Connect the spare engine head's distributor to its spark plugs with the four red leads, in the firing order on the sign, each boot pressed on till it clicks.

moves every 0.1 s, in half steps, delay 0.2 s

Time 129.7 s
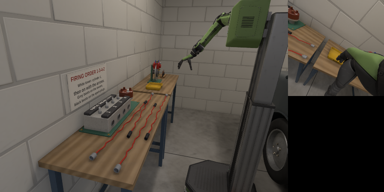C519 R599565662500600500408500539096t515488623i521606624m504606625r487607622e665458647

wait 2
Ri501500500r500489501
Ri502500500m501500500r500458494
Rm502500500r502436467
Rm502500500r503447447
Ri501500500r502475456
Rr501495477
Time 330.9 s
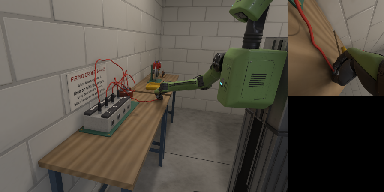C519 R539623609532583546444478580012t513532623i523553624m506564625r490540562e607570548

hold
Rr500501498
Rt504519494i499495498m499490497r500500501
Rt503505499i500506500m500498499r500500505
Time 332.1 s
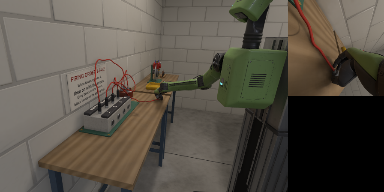C519 R539623609532583546444478580025t513529623i524570625m506569625r490540566e607570548

R508504503500502500500
R506506502t506489502
Rt505489502
Rt505488502
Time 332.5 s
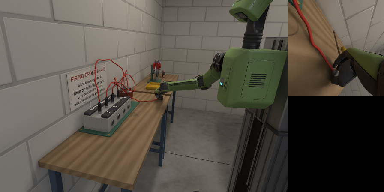C519 R539623609532583546444478580025t514528624i524568625m506568625r490540566e607570548

Rt503496502i500496500m500496500
Rt501501501i500495500m500495500
Rt501502501i500495500m500495500
Rt501503500i500495500m500495500
Rt502498500i500495500m500500499
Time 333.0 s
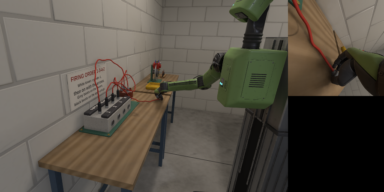C519 R539623609533583546444478580022t514529624i524565625m506565625r490540566e607570548

Ri500495500m500500499
Ri500495500
Ri500495500
Ri500494500
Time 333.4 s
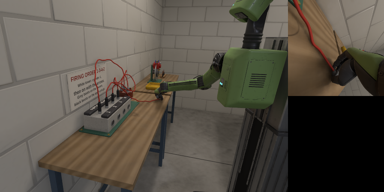C519 R539623609532583546444478580018t513530624i524559626m506566625r490540566e607570548

Ri500493500
Ri499492499
Ri499491498
Rt502505499i498493497m500497499
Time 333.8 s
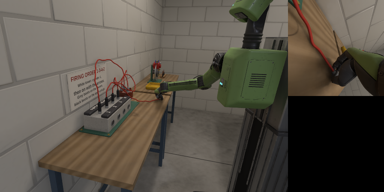C519 R539623609532583546444477580017t514528624i525556627m506565625r490540566e607570548

Rt503516496i497488495m500492497r500500498
Rt504526491i495484493m499488495r500500497
Rt504528490i495484493m499488495
Rt504527490i496484493r500500497
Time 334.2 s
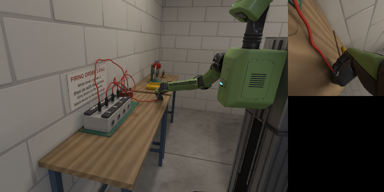C519 R539623609532583546444477580013t514530624i524553626m507563624r490540565e607570548

Ri498484493r500500497
Ri499483493
Rt504528489m500488495r500500497
hold
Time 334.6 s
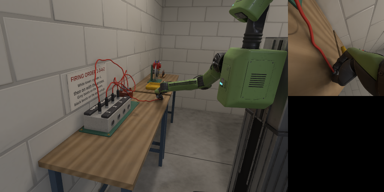C519 R539623609532583546444477580011t514531624i524551625m506562624r490540562e607570548

hold
Rt504529489i495485493m499487495r500501498
hold
hold
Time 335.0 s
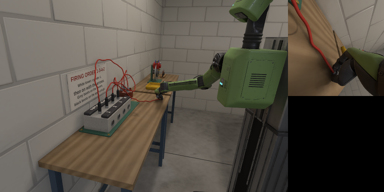C519 R539623609532583546444477580011t514530624i524550625m507562624r490540559e607570548

Ri494487494r500501498
Rt504531488m499486495
hold
Ri497483493m499486495r500501500
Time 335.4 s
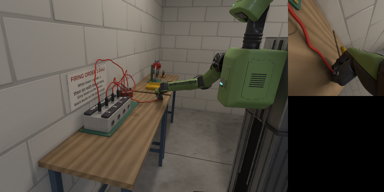C519 R539623609532583546444477580010t513530624i523548625m507562624r490542557e607570548

hold
hold
hold
hold
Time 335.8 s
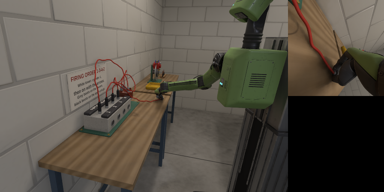C519 R539623609532583546444478580008t513531624i523547624m507562625r490543556e607570548

hold
hold
hold
hold
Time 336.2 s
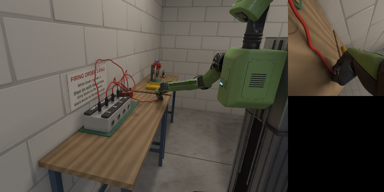C519 R539623609533583546444478580008t514531624i523546624m507562625r490543556e607570548

hold
R497484500502502501500
R490460500506504505500
R478436495509506512500t502526490i496488495
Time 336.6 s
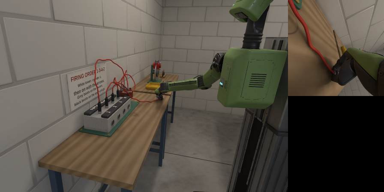C519 R539623609533583546444478580007t514531624i523546624m507561625r490543556e607570548

R470428486508510522500t501520493i497491496m499490496r500500499
R462432483505510529500t502522492m499489496
R458444482503510535500t502525490i497489494m499488495
R456454481499508537500t502528488i494489494m499487494
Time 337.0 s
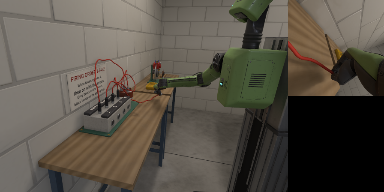C519 R533609607524584549454466582004t516534624i524545624m507560624r490543555e606565551

R456460481497508536500i495488494
R458464479496508538500t503524491i497488495m498487495
R458466479495506539500t501516495i497493497m498491497
R458468479495506539500t501513497i498494498m498493498
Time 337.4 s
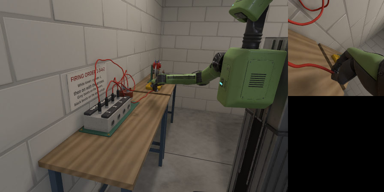C519 R523601604504588546469457585004t515534624i524546624m508560625r490543555e604564552

R458466479493506538500t501514496
R458464479492506537500
R455460477492504537500m500493498
R450452473493502538500
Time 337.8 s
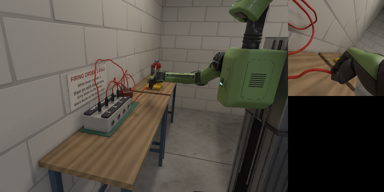C519 R514594599482589543485455588004t514534624i524546624m506560625r490543555e601564551

R447446471490500538500
R449456470489500537500
R454470471487500536500
R461482475486502537500
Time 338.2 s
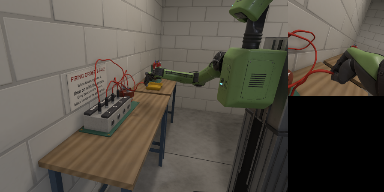C519 R504584594462584538497458591004t514534624i524546624m507560626r490543555e598565551

R467486477484502536500
R469492478483502535500
R469492478483502535500
R468492480483502535500
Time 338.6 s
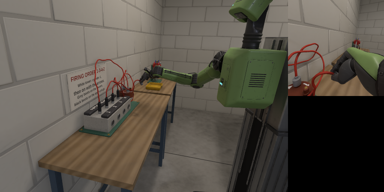C519 R495580589442576530508468594004t514533625i524546624m507560626r490543555e595568549

R468494480481502534500
R468498482480504532500
R465502483478502531500
R461506487479502527500
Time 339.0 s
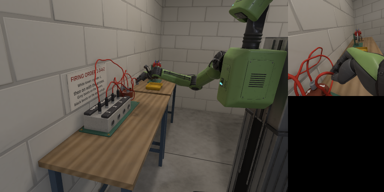C519 R488579584425563522515484597004t514533625i524546624m507560626r490543555e593571547

R462512490481500521500
R462518493486498514500
R465520496491496508500
R477514497
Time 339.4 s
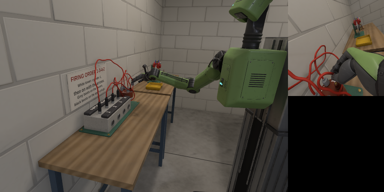C519 R480580582415551515518500598004t514533625i524546624m507560626r490543555e588575542

hold
R500500500500500500500
hold
hold
